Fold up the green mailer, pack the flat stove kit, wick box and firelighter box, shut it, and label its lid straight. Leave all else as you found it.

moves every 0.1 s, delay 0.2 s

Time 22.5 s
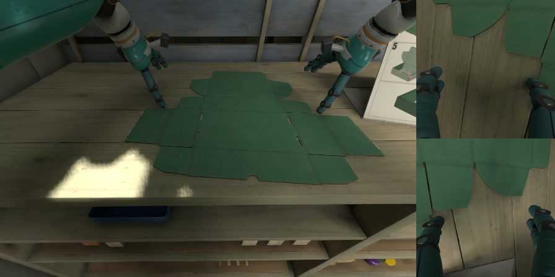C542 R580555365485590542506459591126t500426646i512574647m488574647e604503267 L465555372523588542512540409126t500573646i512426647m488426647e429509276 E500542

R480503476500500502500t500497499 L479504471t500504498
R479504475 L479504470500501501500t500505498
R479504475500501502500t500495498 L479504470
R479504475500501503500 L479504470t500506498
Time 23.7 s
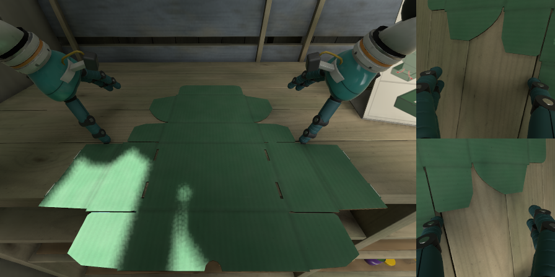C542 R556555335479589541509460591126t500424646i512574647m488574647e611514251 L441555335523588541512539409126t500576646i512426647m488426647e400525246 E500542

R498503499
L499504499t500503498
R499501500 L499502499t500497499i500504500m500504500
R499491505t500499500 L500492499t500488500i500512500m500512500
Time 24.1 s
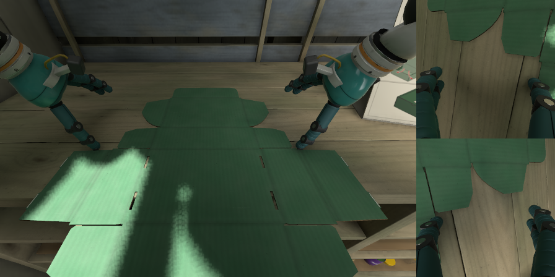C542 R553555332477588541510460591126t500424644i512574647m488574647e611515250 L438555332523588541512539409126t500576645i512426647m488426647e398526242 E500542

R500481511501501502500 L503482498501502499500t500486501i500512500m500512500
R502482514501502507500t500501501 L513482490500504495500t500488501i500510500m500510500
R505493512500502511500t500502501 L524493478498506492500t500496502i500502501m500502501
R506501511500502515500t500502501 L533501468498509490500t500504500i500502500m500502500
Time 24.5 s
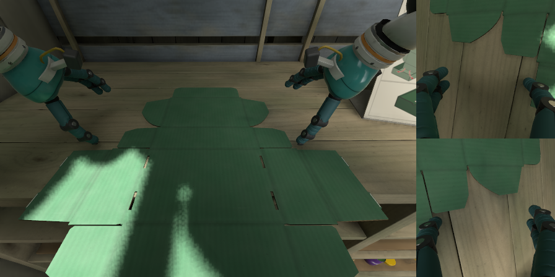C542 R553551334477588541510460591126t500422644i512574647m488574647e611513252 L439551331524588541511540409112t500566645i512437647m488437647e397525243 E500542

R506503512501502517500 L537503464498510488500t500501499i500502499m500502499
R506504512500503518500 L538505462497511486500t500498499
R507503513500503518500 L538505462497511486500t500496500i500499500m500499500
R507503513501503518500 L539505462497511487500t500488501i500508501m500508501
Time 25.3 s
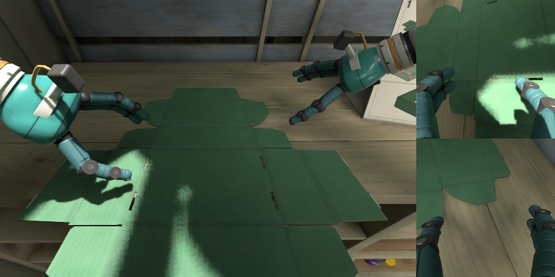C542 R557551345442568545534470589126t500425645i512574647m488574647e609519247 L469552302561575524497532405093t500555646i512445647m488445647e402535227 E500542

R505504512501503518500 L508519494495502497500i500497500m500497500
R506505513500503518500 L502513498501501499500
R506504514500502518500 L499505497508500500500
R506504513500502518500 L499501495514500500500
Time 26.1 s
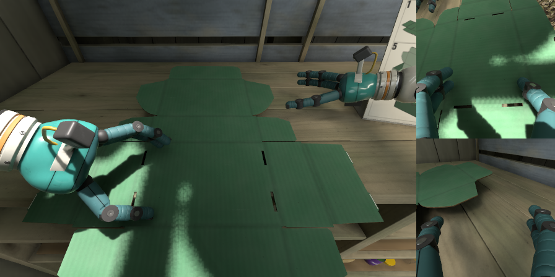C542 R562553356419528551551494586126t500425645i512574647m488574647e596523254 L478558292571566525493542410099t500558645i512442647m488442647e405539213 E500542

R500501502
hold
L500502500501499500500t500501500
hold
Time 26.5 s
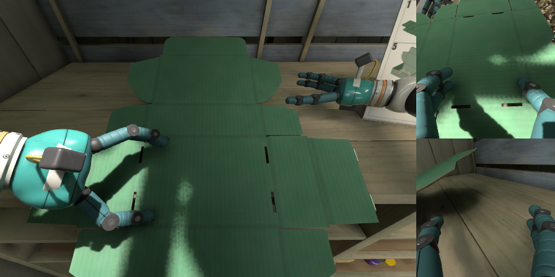C542 R563553358417518552553500585126t500425645i512574647m488574647e593521259 L478558291571562533493553416100t500559645i512442647m488442647e406540207 E500542

hold
Lt500502500
R499501500
R488501500
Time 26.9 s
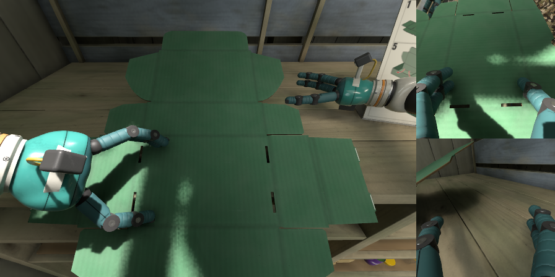C542 R563553358417519552553500585126t500425645i512574647m488574647e593521258 L478558291571562534493553416100t500559645i512442647m488442647e406540206 E500542

R475501499
R464500499 Lt500501500
R460500499
R458501499
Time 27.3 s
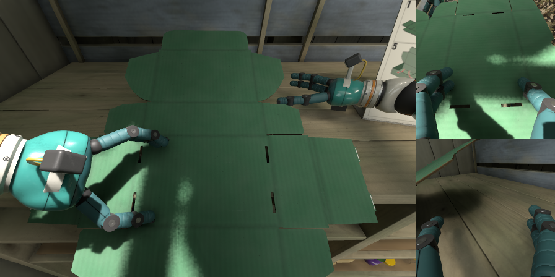C542 R556553358417519552553500585126t500425645i512574647m488574647e591524257 L478558291571562534493553416100t500559645i512442647m488442647e406540206 E500542

R459501499e488510495 L499501501500500500500
R465500500 L499502502495500500500
R473501500 L500503503490500501500
R484499500 L500503504486500501500
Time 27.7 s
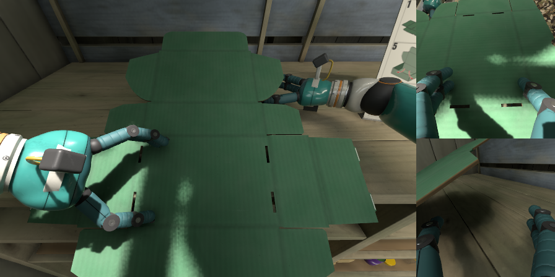C542 R538553358417519552553500585126t500425645i512574647m488574647e585528254 L478558291571562533493552415100t500559645i512442647m488442647e406540206 E500542

L500504504483501500500
L500504505482500500500
L500504505482500500500t500499500
L499506504482500500500t500499500
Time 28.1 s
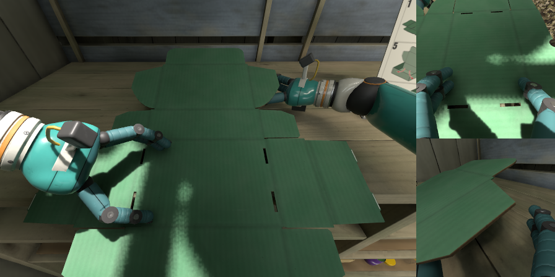C542 R533553358417519552553499585126t500425645i512574647m488574647e583530254 L478559292571568518493532406101t500560645i512442647m488442647e406539215 E500542

R500498499 L499507504484500501500
R498486494500495501500 L499510503489500501500
R495473487501489502500 L499512501494499501500m500501500
R493465478501486503500 L499511500t500498501
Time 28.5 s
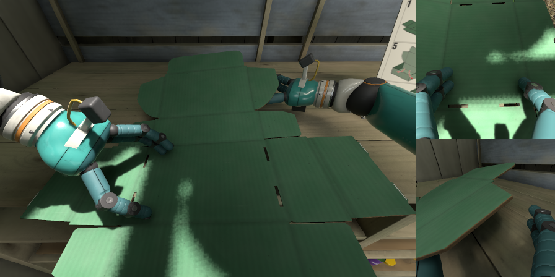C542 R532553357417519552553499585126t500425646i512574647m488574647e583530253 L478560293571570501492510401102t500561645i512442647m488442646e407537226 E500542

R492467470500485502500
R492472463499485501500t500499500 Lt500498501
R493478459500486500500 Lt500497501
R495487460500490498500
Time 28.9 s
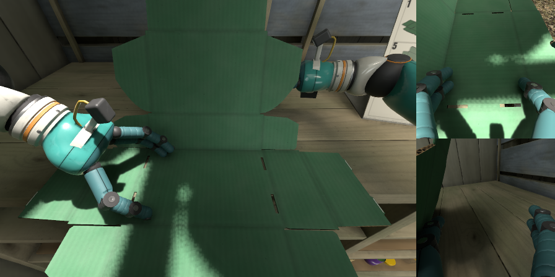C542 R529539346407515534535499594126t500426646i512574647m488574647e587529253 L478561294571570500492507401102t500560645i512442647m488441646e407537228 E500542

R496493468500493497500 L499507500499499501500m500502501
R500499493500499500500t500497499
R503504519500504502500
R505511535499508502500t500498499 Lt500497500
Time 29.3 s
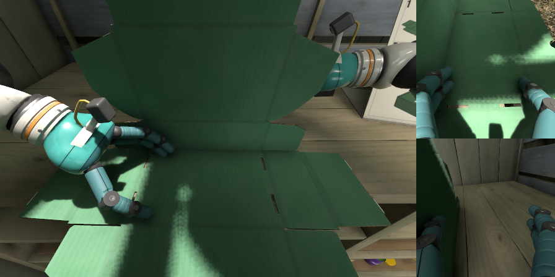C542 R527534332404518523523498597126t500426646i512574647m488574647e593531246 L478561294571570499492506401101t500560646i512442647m488441646e407537229 E500542

R506516540499511502500
R507522539500513500500t500499499 Lt500496500
R507527534500514498500 L499505499m500503501
R506527527499513498500t500499499 L497497500
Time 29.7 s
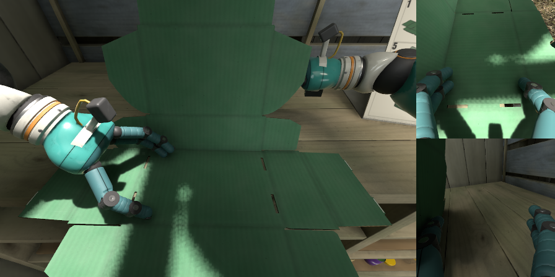C542 R530539346407515534535500594126t500425646i512574647m488574647e589529251 L478561294571570499492506400101t500560645i512442647m488441646e407537229 E500542

R505524520499511498500 L492489500t500496501
R503513511 L479487500t500500501
L465493499t500502500m500499500
R500501500t500501501 L455498499e480491488
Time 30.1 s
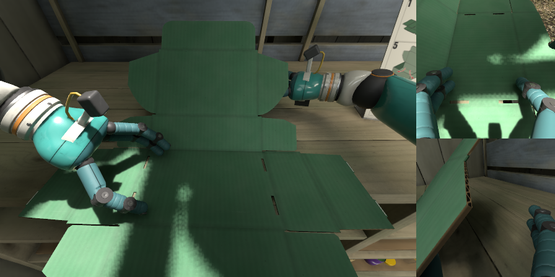C542 R532549356414518549549500587126t500424645i512574647m488574647e584529253 L476558294570571499493506400097t500556646i512442647m488443647e406537228 E500542

L450499500m500498499e480490488
L448500500t500501500
L450501500
R500501500 L460504499
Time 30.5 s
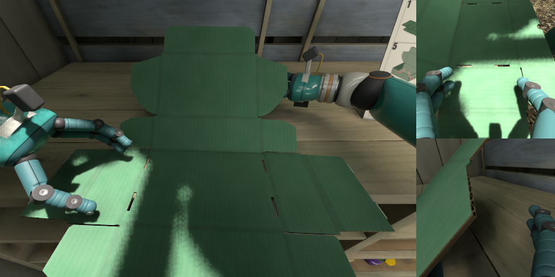C542 R532550356415518549550499587126t500424645i512574647m488574647e583529254 L456557293570571500493506400099t500558646i512442647m488442647e398533224 E500542

L473509500
L487515500
L496517500
L500512500
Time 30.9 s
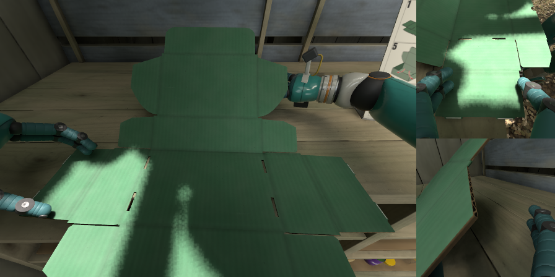C542 R532550356415518549550499587126t500425646i512574647m488574647e583529254 L441559293571571499493506400100t500559646i512442647m488442646e391529221 E500542

hold
Lm500500501
hold
hold
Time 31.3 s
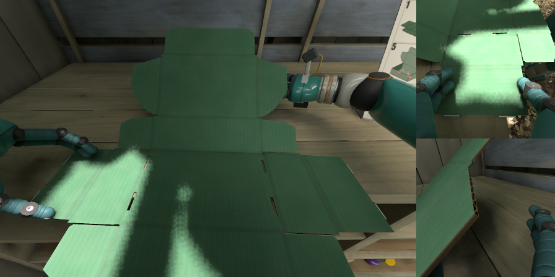C542 R532550357415518549550499587126t500425646i512574647m488574647e583529254 L441562294571570501493508401100t500559646i512442647m488442646e391529220 E500542

hold
R500499502500501500500
Lt500500499m500500501
hold
hold
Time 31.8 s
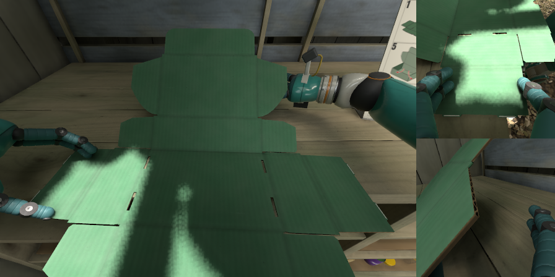C542 R532550357415518550551500586126t500425646i512574647m488574647e583530254 L441562294571571501493508401100t500559646i512442647m488442646e391529220 E500542

R500490491500497501500
R500479480501494501500
R499473471501491501500e521503484 Lt500500501
R496473465501489501500 Lm500500501
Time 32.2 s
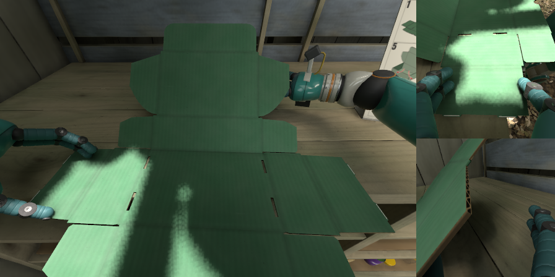C542 R532547354414517548548500588126t500425646i512574647m488574647e584530253 L441562294571570501493509401100t500559645i512442647m488442646e391529220 E500542

R494477460500488500500t500500499
R492482458500488499500
R492490456501489497500
R492497454502490496500
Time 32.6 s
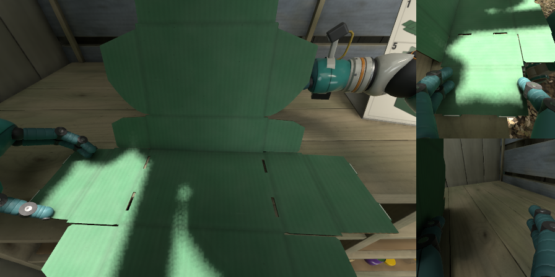C542 R530536338408517534535499594126t500427646i512574647m488574647e592531245 L441561294571570501493509401100t500559645i512442647m488442647e391529220 E500542

R494505455502492494500t500497499
R495510458501495493500 Lm500499501
R496515464501497493500t500496499
R497516471501498493500
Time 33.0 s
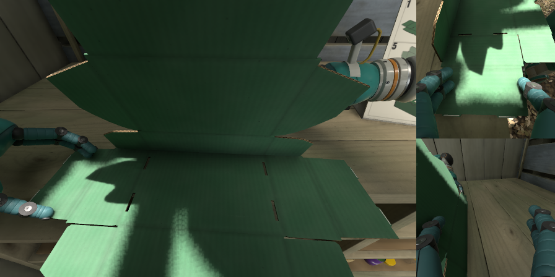C542 R527536319406523524523494597126t500427646i512574647m488574647e598533235 L441561294571570500492509401100t500559645i512442647m488442647e391529220 E500542

R498514481501498495500
R499508491500499497500t500497499
R500497510499500502500
R502485528499501507500t500496498
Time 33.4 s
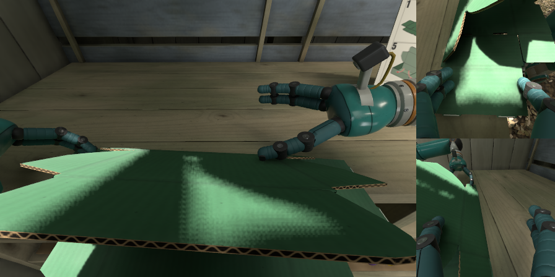C542 R526542307407531522520491598126t500426646i512574647m488574647e602535225 L440561294571571501492509401100t500559646i512442647m488442647e391529220 E500542

R504481542499503509500
R506484549498505509500
R507492553498507508500 Lm500499500
R508502554499510506500
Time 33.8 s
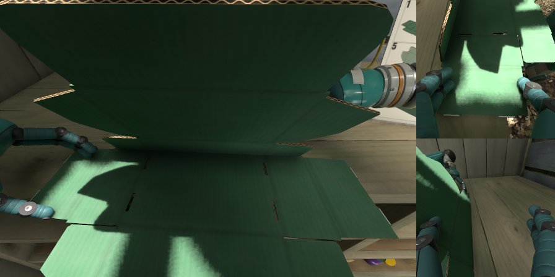C542 R528536320406522524524495597126t500423644i512574647m488574647e599534232 L440561294571571501492509401100t500559646i512442647m488442647e391529220 E500542

R508513552499512503500t500501501
R509521548499514501500 Lm500499500
R509525539500515499500t500502501
R507525528500513498500
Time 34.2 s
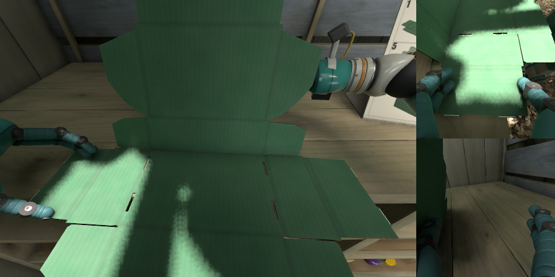C542 R531538342408515537537500593126t500423645i512574647m488574647e592531246 L441561294571571501492509401100t500559646i512442647m488442647e391529220 E500542

R505517516499508498500 Lm500499500
hold
hold
Lm500499500
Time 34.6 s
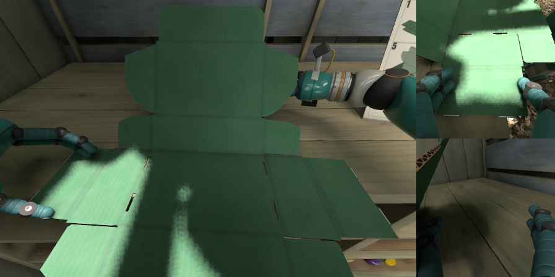C542 R534546352415517549550500587126t500425645i512574647m488574647e587531249 L441561294571571500492509401100t500559646i512442647m488442647e391529220 E500542

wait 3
R499502500
hold
hold
R500500501
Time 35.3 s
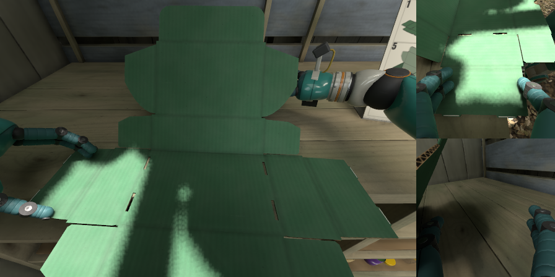C542 R534547352415517550550499586126t500425645i512574647m488574647e587532249 L441561294571571500492508401100t500559646i512442647m488442646e391529220 E500542

hold
R508500501t500509500i500492500m500492500 L499499498498500501500
R522501500t500512500i500488500m500488500 L499485495498503501500
R536501498t500511500i500489500m500489500 L503476496500508502500m500501500
R546502496t500508499i500490499m500490499 L510479498504511504500
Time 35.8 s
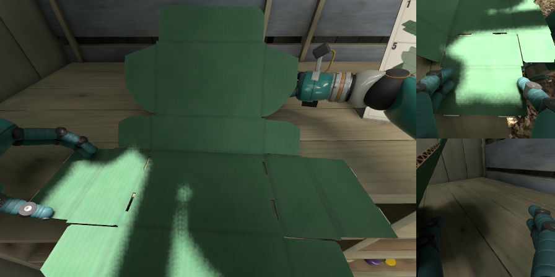C542 R535547352415518550550500586126t500427646i512571647m488571647e587531249 L440561293571571500492508401100t500559646i512442647m488441646e391529220 E500542

R547503494t500507500i500489500m500489500 L517490500507514507500
R541504490498498499500t500506500i500489500m500489500 L524496501510518510500
R531505480495494497500t500506500i500488500m500488500 L527498503512521511500
R521507468491490495500t500507500i500489500m500489500 L528500503513522512500
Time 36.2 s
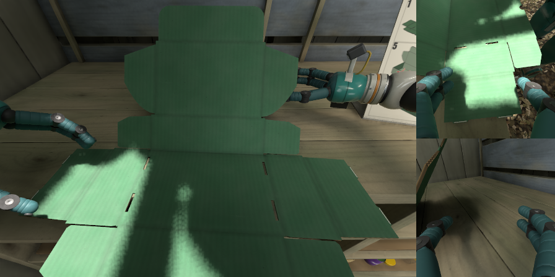C542 R553547351415517550550499586098t500440646i512556647m488556647e594529248 L444553292565575493476512404100t500559646i512442647m488442646e389526226 E500542

R510509459491490493500t500508500i500496500m500496500e524496479 L527500502513522512500
R499510454495491492500t500508500i500495500m500495500e521502469 L527499502513522512500e513497526
R490512453500495492500t500509500i500497500m500497500e516509459 L526499502513522512500e509491529
R482514454503500492500t500499500i500497500m500497500e510514451 L526500502513522511500e505486530
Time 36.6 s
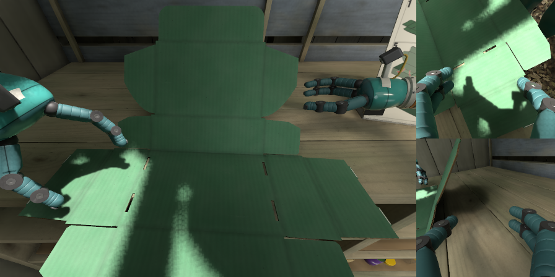C542 R562550338412528538541505591078t500449646i512544647m488544647e604526242 L455553293548587490444522420100t500559646i512442647m488442646e392524237 E500542

R479512459502504493500t500508500i500490499m500490499e504514449 L525500502513522511500e509487529
R479510466500509496500t500503500i500499500m500499500 L526500502513522512500
R484507478499509499500i500502500m500502500 L527500502513522512500
R492504490 L527499502513522511500e518488529
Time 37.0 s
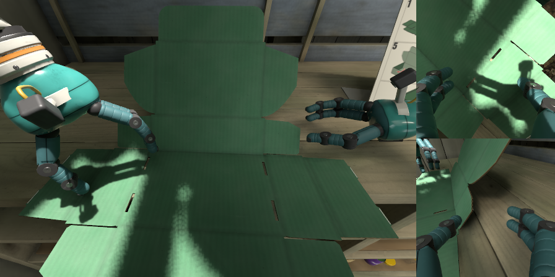C542 R556555319415538537540499592068t500454646i512539647m488539647e608531223 L466553294530595495418523448100t500559646i512442647m488442646e396519250 E500542

R498501498500501501500 L527499502513522511500e517483530
L527500502513521512500e521485528
L528503502512519510500
L527508503509515507500
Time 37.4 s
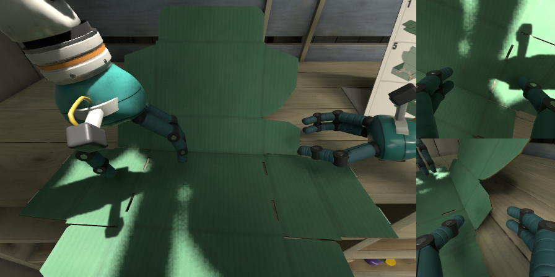C542 R552557313419539544547500588066t500458646i512541647m488541647e607533213 L477553296513599507403514482100t500559646i512442647m488442646e404514262 E500542

R500501500 L525513504505509505500
L524518505
L518521504501501500500
L509521502
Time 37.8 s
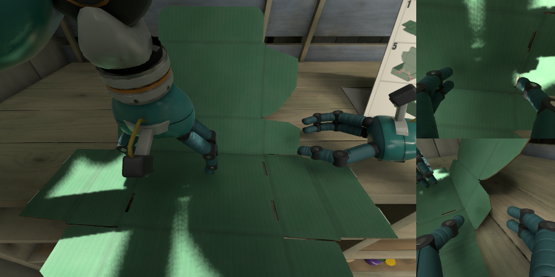C542 R552557313419539544547500588066t500458646i512541647m488541647e607534213 L488556297503598519400503505100t500559646i512442647m488442646e415513270 E500542

L503515500
hold
L499511500t500497500
Li500498500
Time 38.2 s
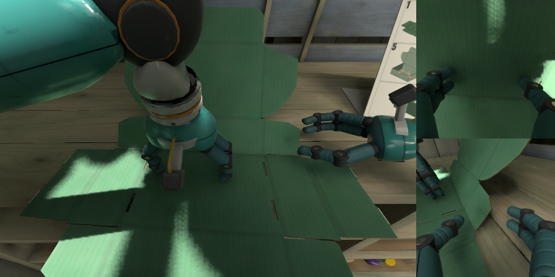C542 R552557313419538544547499588066t500458646i512541647m488541647e607534214 L494562299504598520400503506102t500561645i512443646m488442646e420515270 E500542

L498511500t500496501
Lt500495502i500497501
hold
R501498502 Lt500494502
Li500497501
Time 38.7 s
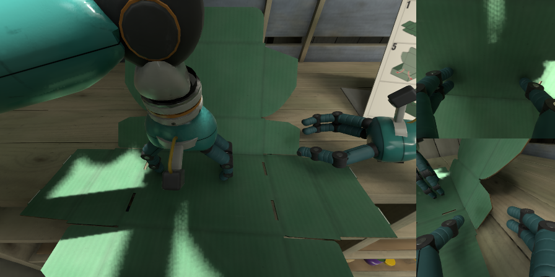C542 R552557313419539544547500588066t500458646i512541647m488541647e607534214 L494562299504598520400502506102t500562645i512443646m488442646e420515270 E500542

hold
Lt500493501i500497501
hold
R498500502
R490501503 Li500497500
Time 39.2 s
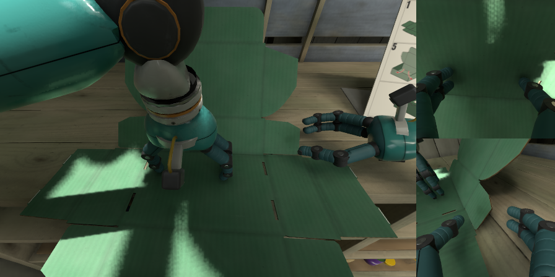C542 R552557313419539544547500588066t500458646i512541647m488541647e607534214 L494561299504598520400502506102t500561645i512443646m488442646e420515270 E500542

R480503503501500501500 Lt500493501
R473504501501500502500 Lt500493502
R472504496501500502500 Lt500492502i500497501
R480501485501500502500
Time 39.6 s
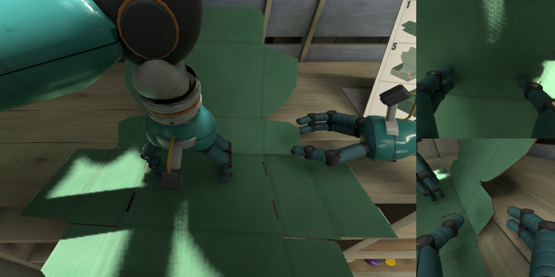C542 R548557314419538544547499588066t500458646i512541647m488541647e605535215 L493561299504598520400502506101t500560645i512442646m488442646e420515270 E500542

R489500473
R492499466
R490498465500499500500i500499500
R483495470500498500500i500497500
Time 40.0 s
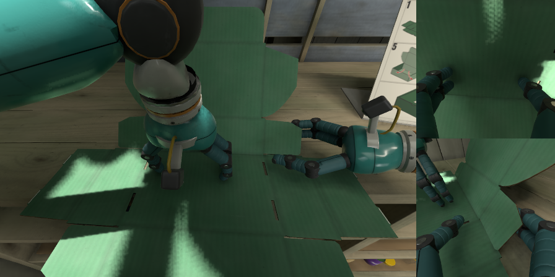C542 R539558307418535545547499588066t500458646i512542647m488541647e602537209 L493561299503598520400502506101t500560645i512442647m488442646e420515270 E500542

R475493478500497500500i500496500 Li500497500
R468493491500494500500i500495500 Lt500491501
R466495503500491500500i500494500
R472501511500489500500
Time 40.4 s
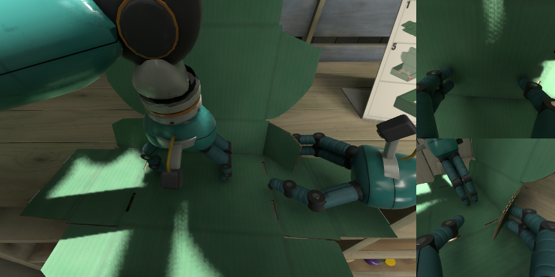C542 R532556294417536543546499589068t500458646i512544647m488541647e602537198 L493561299504598520400502506101t500560645i512442647m488442646e420515270 E500542

R481507513499488500500i500496500 Lt500491502
R491507510499490500500i500499500
R500504504500494500500i500502500
R511500496500499500500
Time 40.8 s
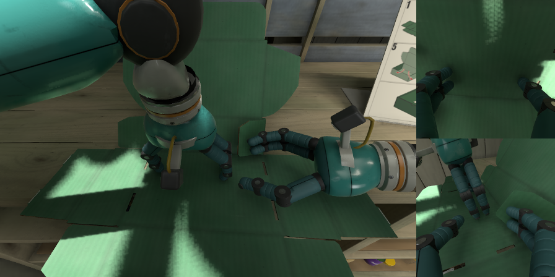C542 R520556297412536530532500595065t500458646i512539647m488541647e599539210 L493561299503598520400502506101t500559645i512441647m488442646e420515270 E500542

R521496490500502500500
R530497490500504500500 Lt500491501
R538501493500506500500
R547504494500506501500
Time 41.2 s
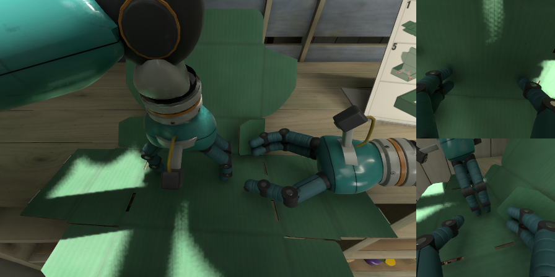C542 R524556295411536527529500596066t500458646i512540647m488541647e602537210 L493561299503598520400502506101t500559646i512441647m488442646e420515270 E500542

R552505492500505501500
R553503487500499500500 Li500498500
R549500481500493500500
R538499473500492500500 Li500499500
